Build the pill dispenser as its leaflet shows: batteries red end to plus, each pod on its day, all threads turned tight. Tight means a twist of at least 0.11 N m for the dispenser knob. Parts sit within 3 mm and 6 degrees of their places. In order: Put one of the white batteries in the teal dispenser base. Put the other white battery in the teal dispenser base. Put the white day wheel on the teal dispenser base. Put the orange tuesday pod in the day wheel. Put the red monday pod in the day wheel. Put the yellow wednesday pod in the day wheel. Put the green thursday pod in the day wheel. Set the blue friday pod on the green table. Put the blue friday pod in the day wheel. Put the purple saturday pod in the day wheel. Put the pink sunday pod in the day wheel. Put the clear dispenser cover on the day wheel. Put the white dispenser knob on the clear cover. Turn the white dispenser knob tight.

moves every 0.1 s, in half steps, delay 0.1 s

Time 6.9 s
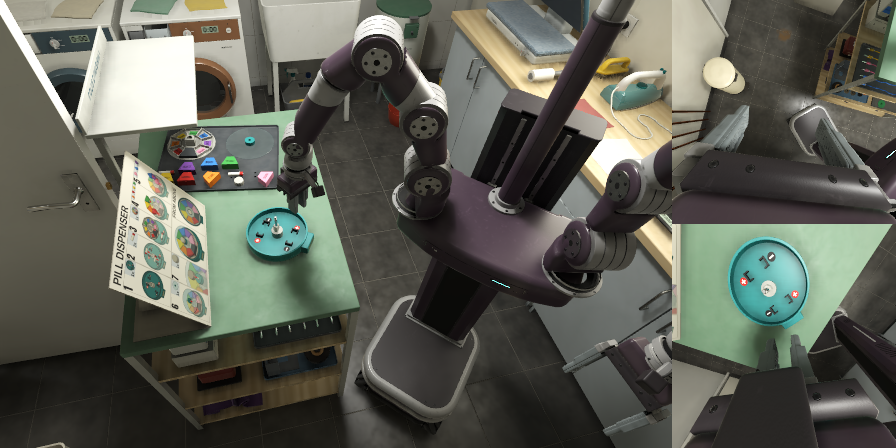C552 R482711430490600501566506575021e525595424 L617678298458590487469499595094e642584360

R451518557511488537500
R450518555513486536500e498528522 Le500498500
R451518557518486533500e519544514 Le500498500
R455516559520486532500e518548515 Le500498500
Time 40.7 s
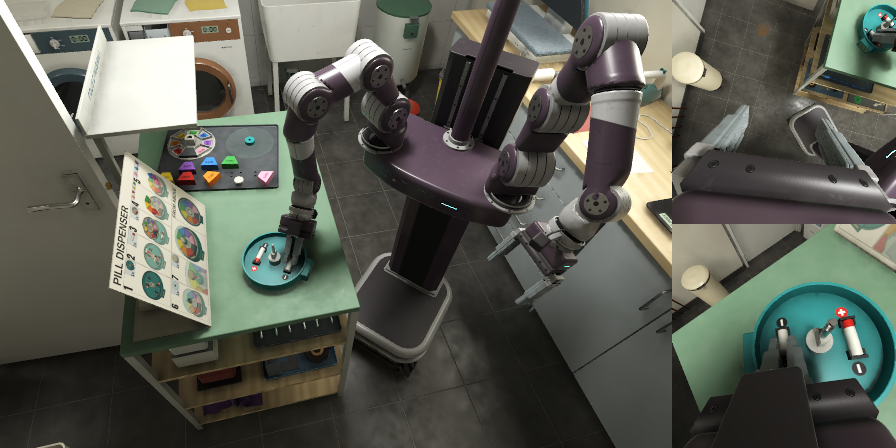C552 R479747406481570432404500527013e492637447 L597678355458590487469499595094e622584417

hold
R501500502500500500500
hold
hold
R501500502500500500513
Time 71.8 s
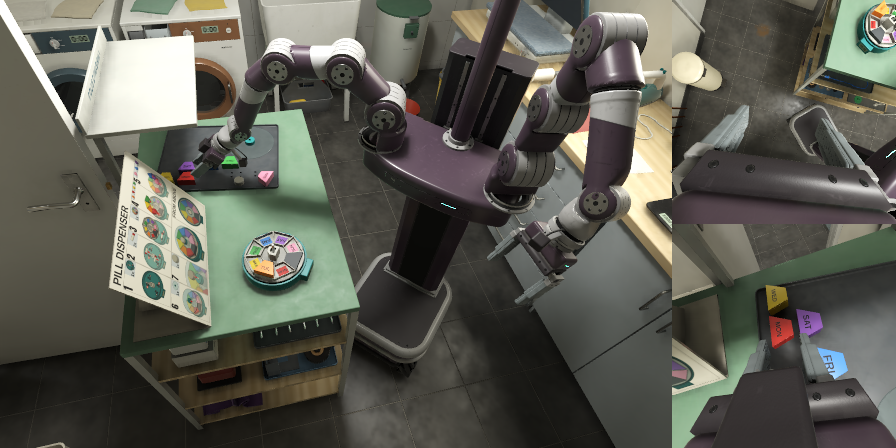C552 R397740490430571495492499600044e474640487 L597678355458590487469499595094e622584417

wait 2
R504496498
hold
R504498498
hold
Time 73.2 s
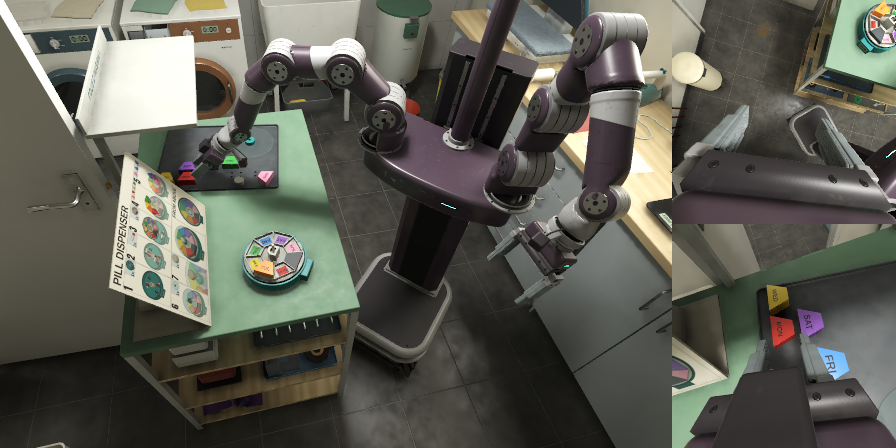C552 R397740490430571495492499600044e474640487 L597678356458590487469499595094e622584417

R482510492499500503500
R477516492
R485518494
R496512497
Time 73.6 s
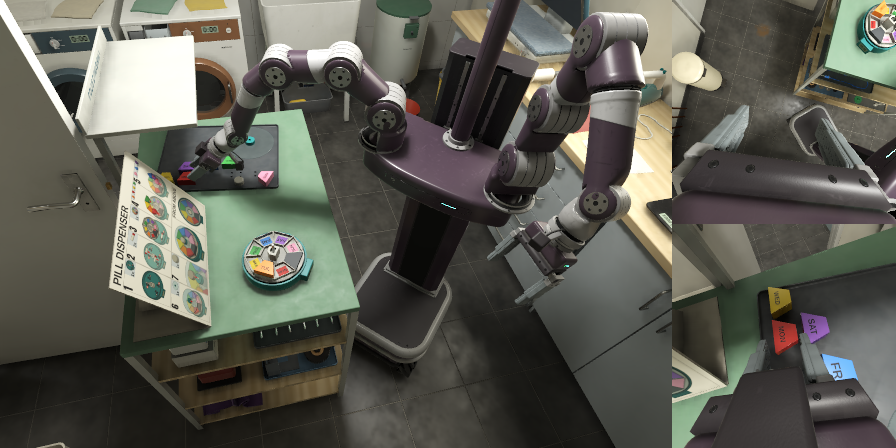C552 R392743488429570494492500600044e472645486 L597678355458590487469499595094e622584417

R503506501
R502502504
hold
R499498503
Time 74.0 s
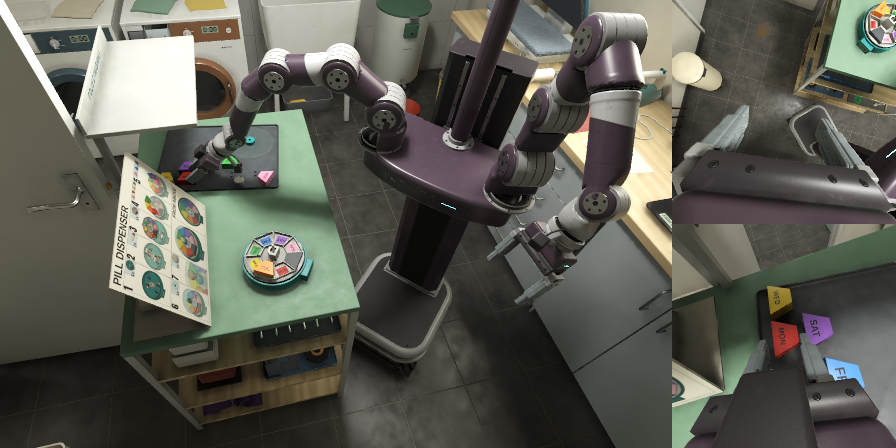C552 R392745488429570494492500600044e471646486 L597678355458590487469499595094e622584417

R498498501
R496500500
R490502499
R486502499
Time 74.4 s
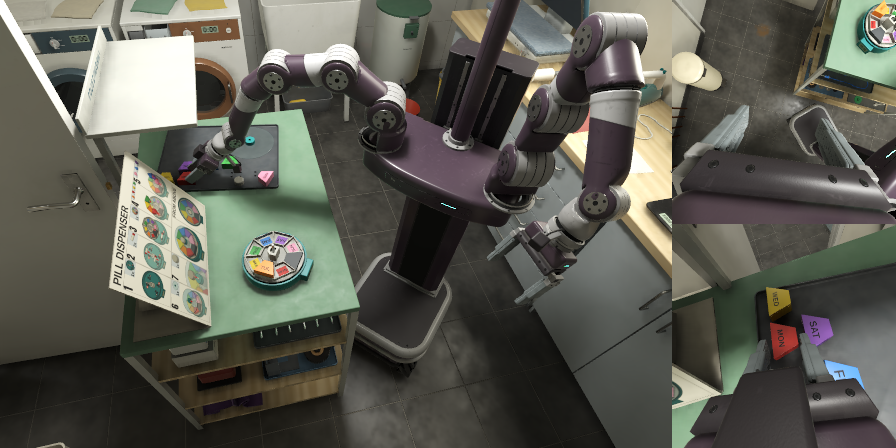C552 R391745489429570494492500600044e471647486 L597678356458590487469499595094e622584417

R483502498
R485502497
R487500498
R493500499
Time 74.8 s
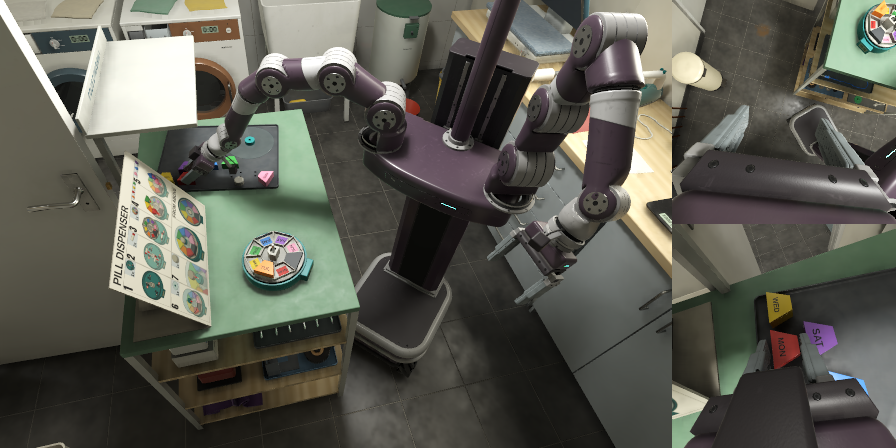C552 R387747488429570494492500600044e469650486 L596678356458590487469499595094e622584417

hold
hold
R503496501500498500460
R503496501500498500460
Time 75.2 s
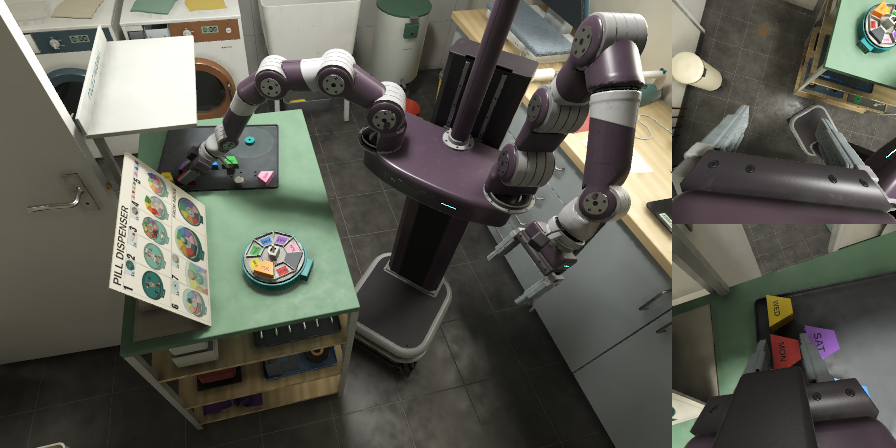C552 R386747488429570494492500600044e469650486 L597678355458590487469499595094e622584417

R503498501500500500460
R503498501500500500490
R502498499500500500490
R502498499500500500490
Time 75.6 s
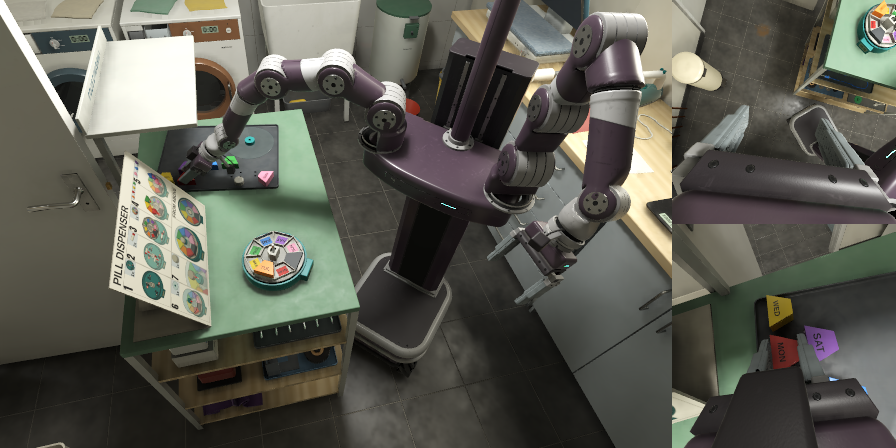C552 R386747488429570494491500600037e469650486 L597678356458590487469499595094e622584417

hold
hold
R503498501
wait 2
R503484501
R504468498
R508448493
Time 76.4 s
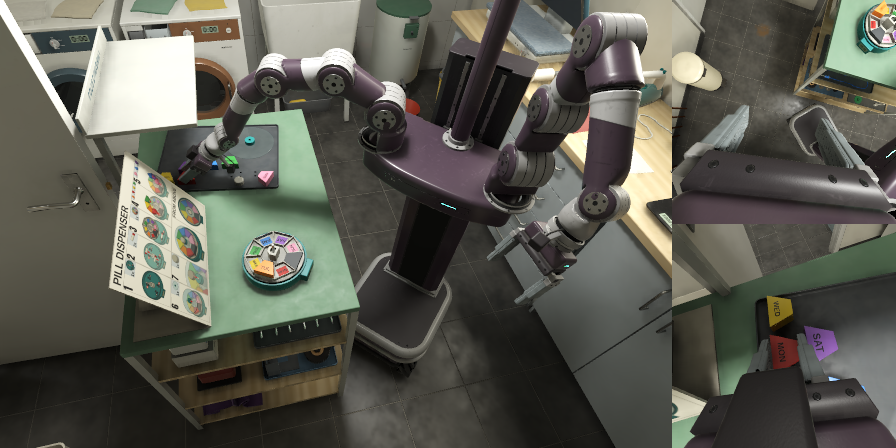C552 R386745488429570494491500600037e469649486 L596678356458590487469499595094e622584417

R517440486
R533444468
R548454451
R561464437500498500500
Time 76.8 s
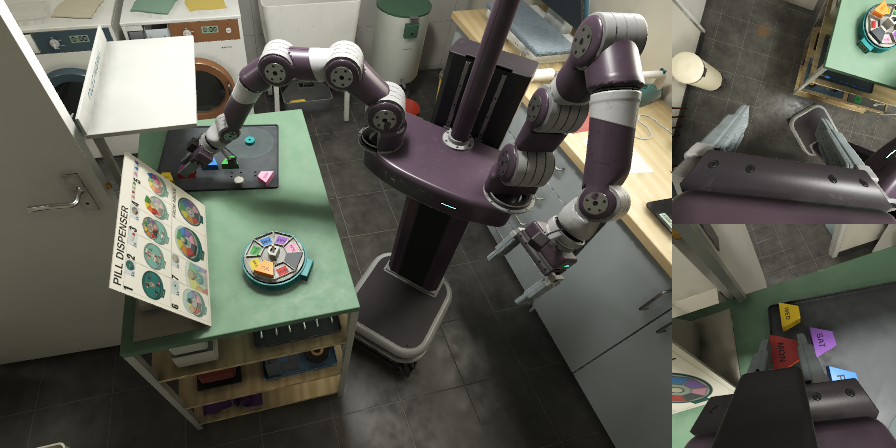C552 R391734484429570494491499600037e473639484 L597678356458590487469499595094e622584417

R569472430
R575476424499496498500
R577478421499494498500
R579480420500494500500
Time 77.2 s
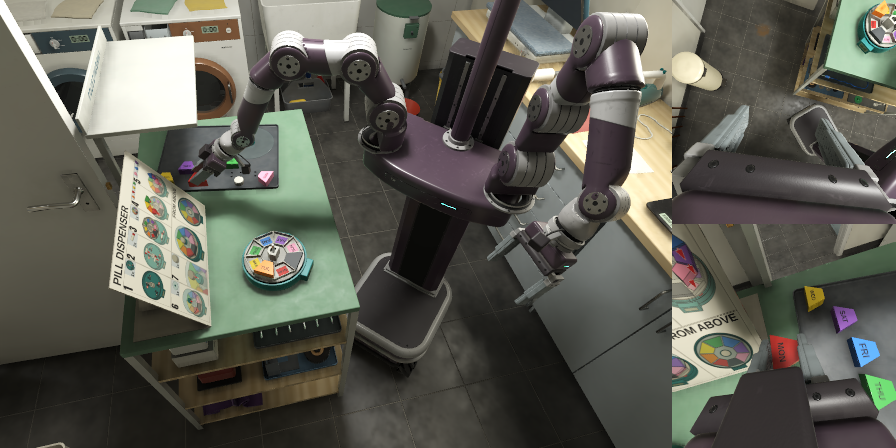C552 R405728469429570493489499599037e481629475 L597678355458590487469499595094e622584417

R580480417500492500500
R580480417500490500500
R582480416497490499500
R582480416497490499500
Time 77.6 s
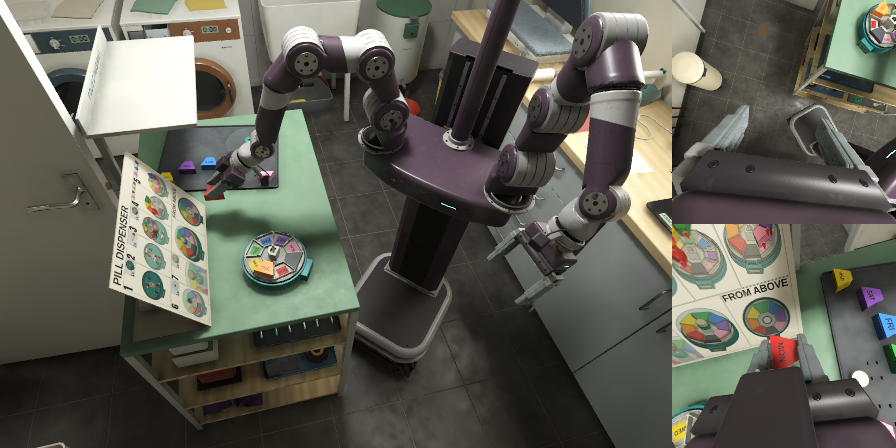C552 R421724452430570489484499599037e489621466 L597678355458590487469499595094e622584417

R582480416499488498500
R580480417500486500500
R580480417500484500500
R580482417500484500500
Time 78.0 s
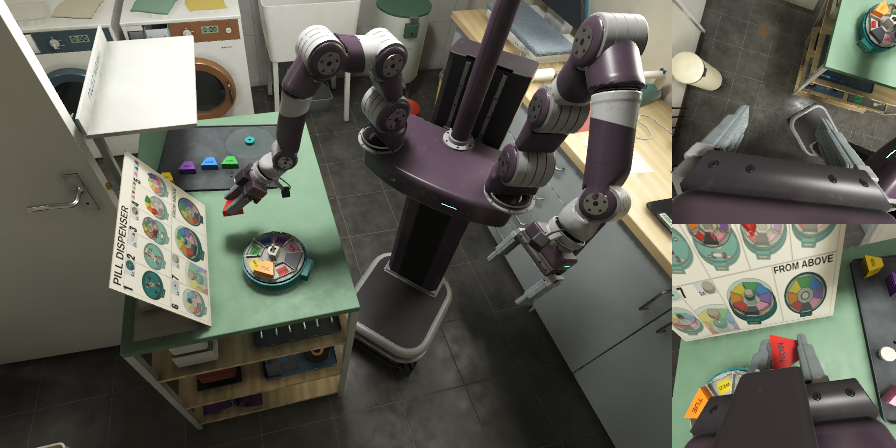C552 R438720434431570483476499597037e499615456 L597678355458590487469499595094e622584417

R582482416499484498500
R580482417499482498500
R578484418497482499500
R576490422497482499500
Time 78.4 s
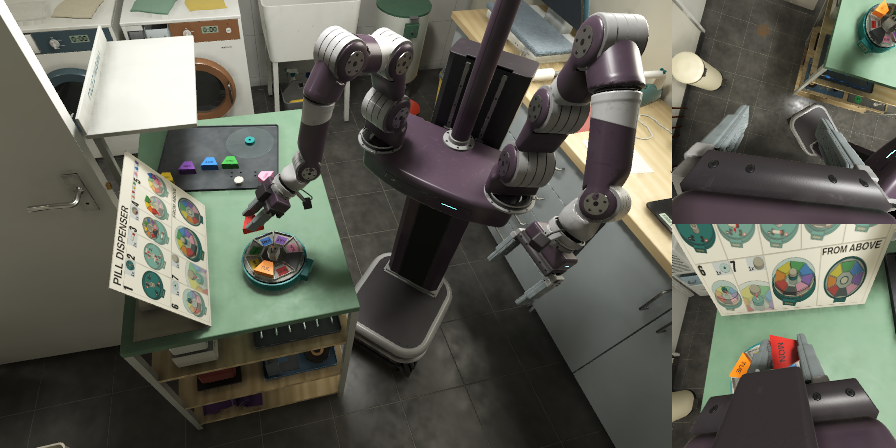C552 R454717417433570476465499594037e509611448 L597678355458590487469499595094e622584417

R573496425499482498500
R569508430500484500500
R559524438500486500500
R542544456499488498500
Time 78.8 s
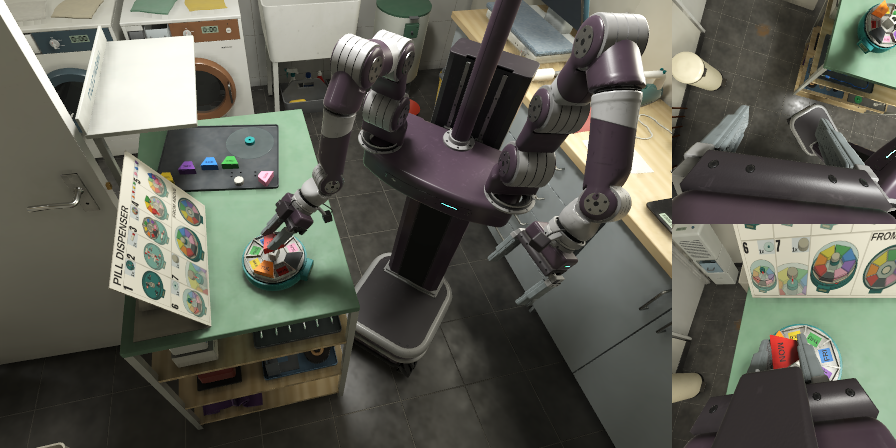C552 R470718400436570468454499589037e519612438 L597678355458590487469499595094e622584417

R525556475
R512552489
R505540497
R501520502
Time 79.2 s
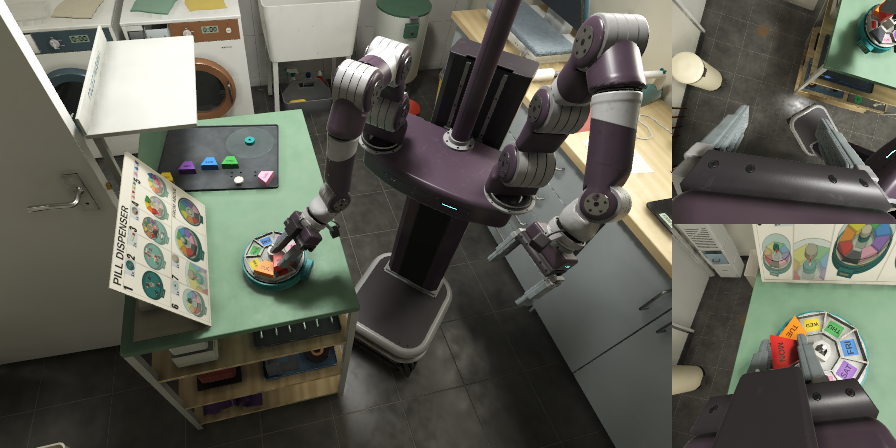C552 R473728396438571466451499587037e518619432 L597678355458590487469499595094e622584417

hold
R501498502
hold
hold
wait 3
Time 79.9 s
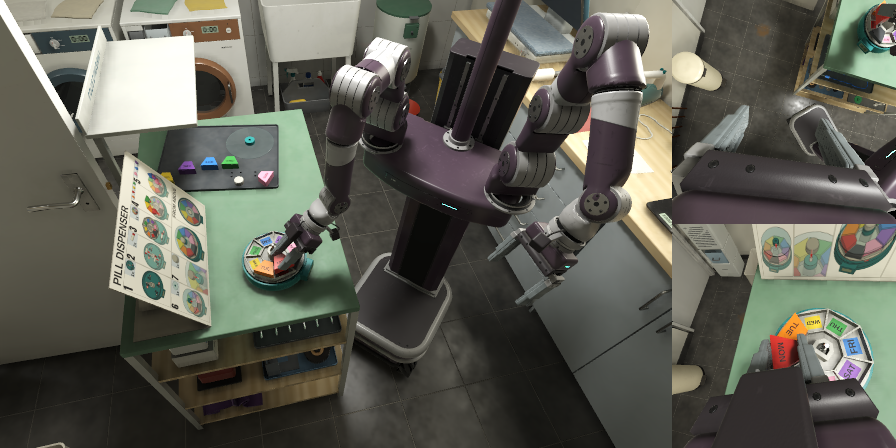C552 R473730396438571466451500587037e517621431 L597678355458590487469499595094e622584417

R500498504
R498498505
hold
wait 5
R501508502
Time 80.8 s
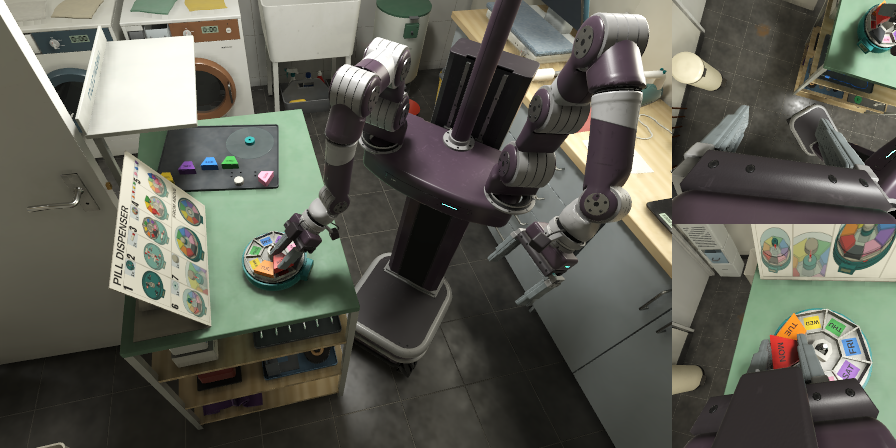C552 R473730397438571466451500587037e517621431 L597678355458590487469499595094e622584417

R503518501
R503522501
R501520502
R501516502
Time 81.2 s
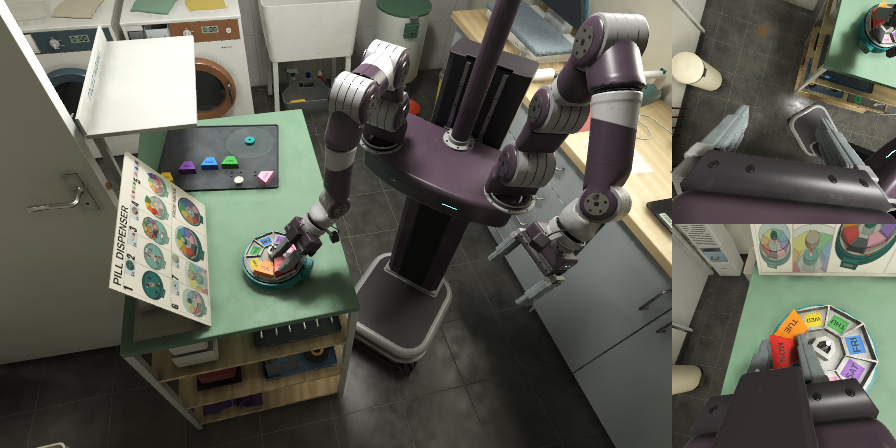C552 R473734396438571466451500587037e517624429 L597678355458590487469499595094e622584417

R502514504
R502512504
R499512503498500501500
hold
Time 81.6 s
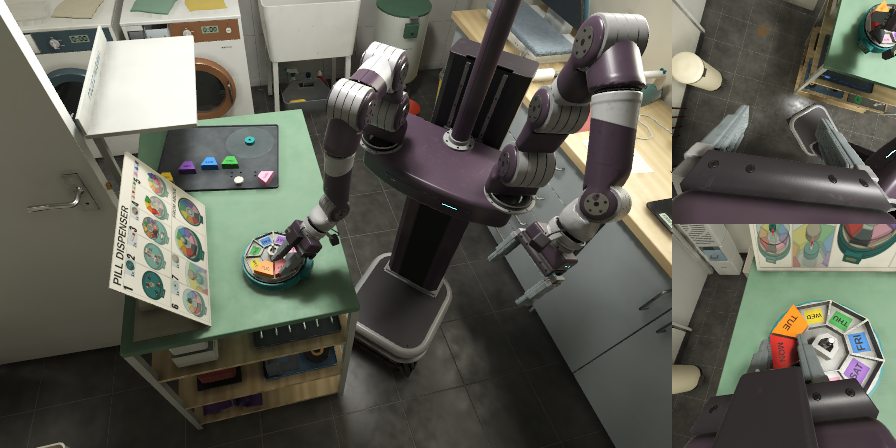C552 R473737397438571466451500587037e516627428 L597678355458590487469499595094e622584417

R501502502
hold
hold
R501500502500500500510
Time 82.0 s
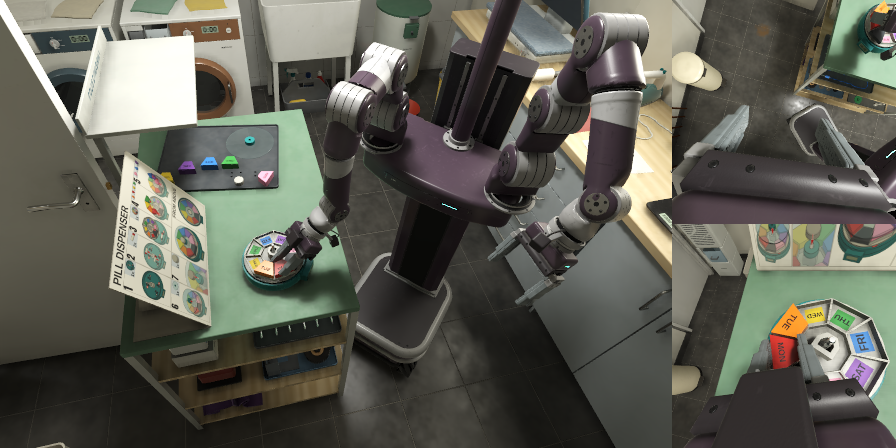C552 R473738397438570465451500587037e516629427 L597678355458590487469499595094e622584417

R501500502500500500507
hold
hold
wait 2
R501484502
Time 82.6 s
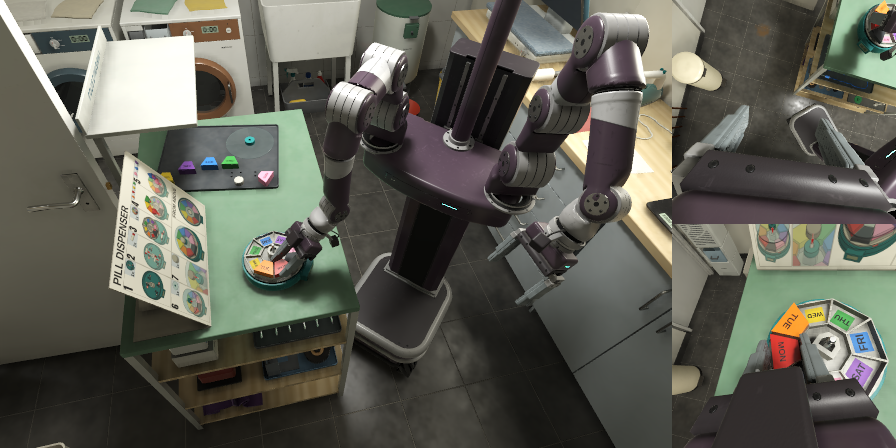C552 R473738396438570465451500587044e516629427 L597678355458590487469499595094e622584417

R501468502
R499450503
R497438506
R483440519500504500500
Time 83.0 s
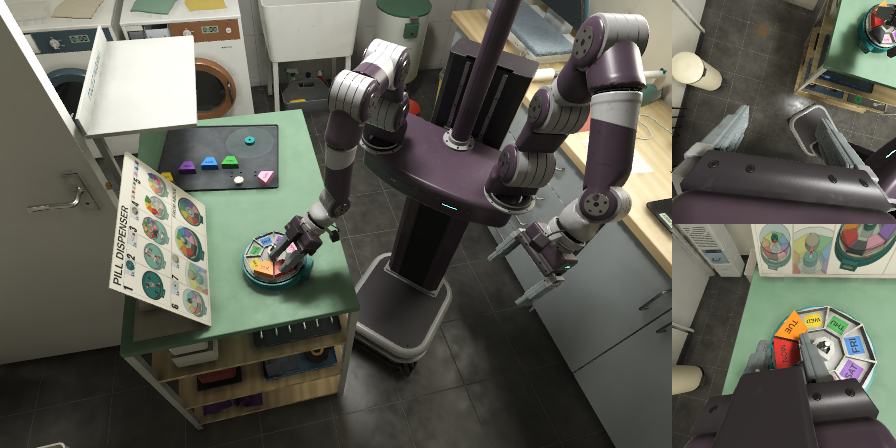C552 R473730397438570465451500587044e517624430 L597678355458590487469499595094e622584417

R467454535501508502500
R448472551499512503500
R436488563499514503500
R427498570499516503500
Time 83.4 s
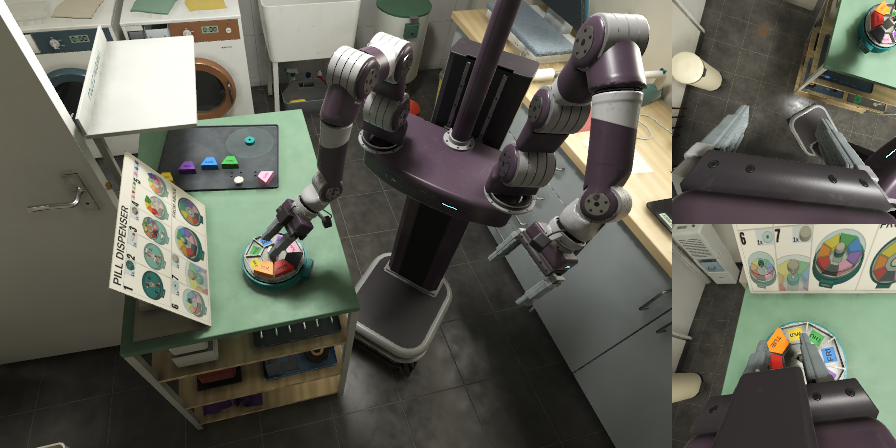C552 R463722406435570469457500590044e513615439 L597678355458590487469499595094e622584417

R424502574499518503500
R423506579499518503500
R419508581500518504500
R419508581498516505500
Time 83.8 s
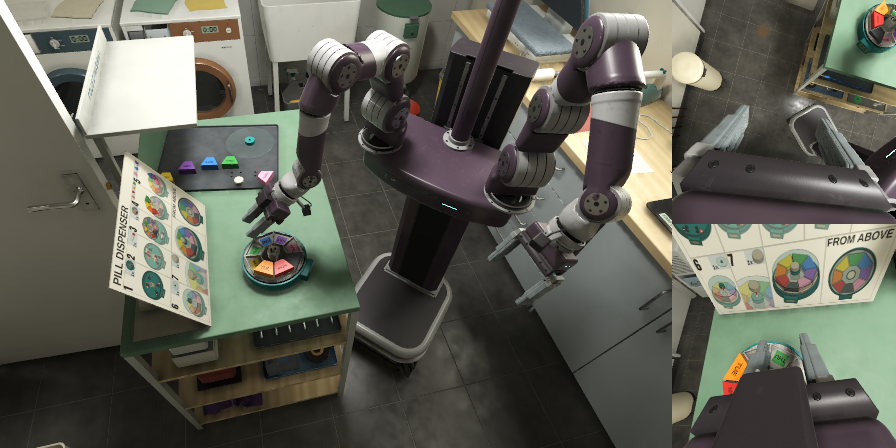C552 R449723420431569476467500594044e506616445 L597678355458590487469499595094e622584417

R419510581498516505500
R420510583499516503500
R419508581499514503508
R419508581500514504500
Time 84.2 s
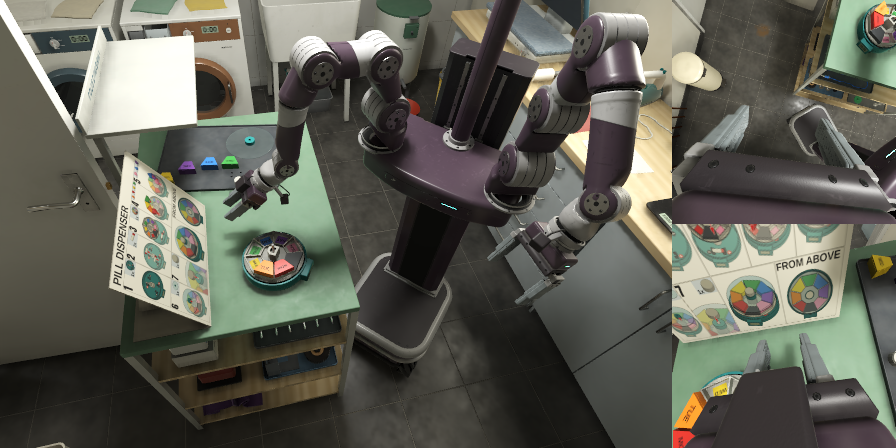C552 R430726439427567483478500598052e494621457 L597678355458590487469499595094e622584417

R419508581500512504500
R419510581500510504500
R419508581500510504500
R419508581500508504500
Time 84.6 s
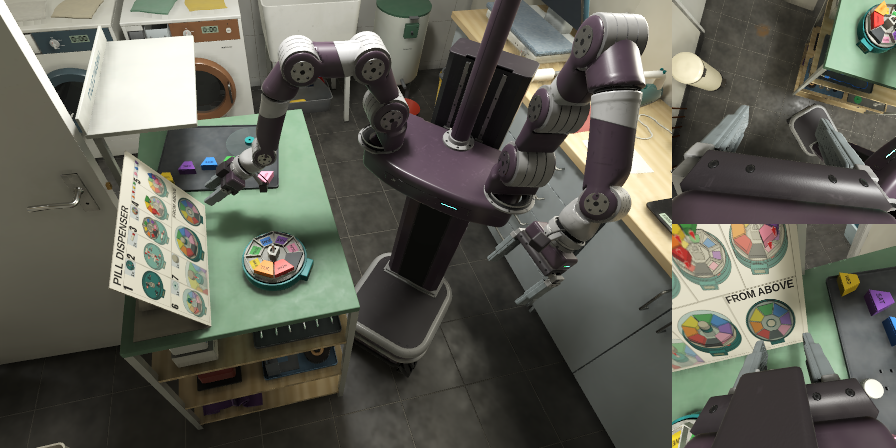C552 R415728454425565488484500599052e487626464 L597678355458590487469499595094e622584417

R419508581500508504500
R423510579
R424510577499506503500
R427514575500504504500
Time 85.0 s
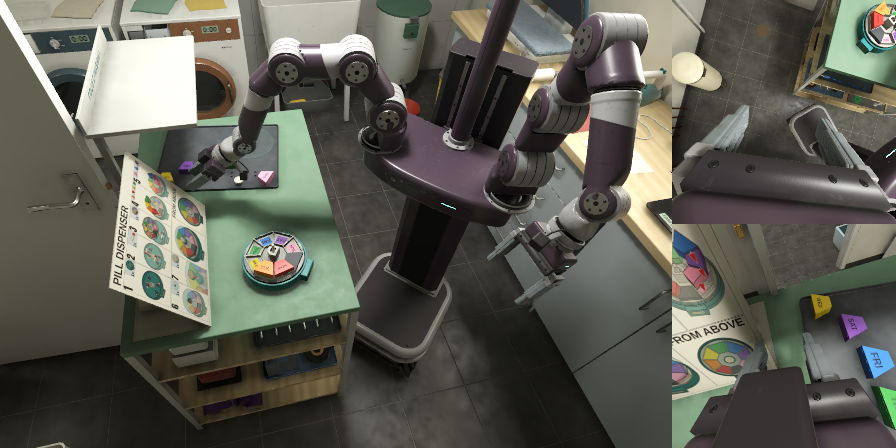C552 R398730470423564491489500599052e479633474 L597678355458590487469499595094e622584417

R431518570500504504500
R439522563
R446528555499502503500
R464528538
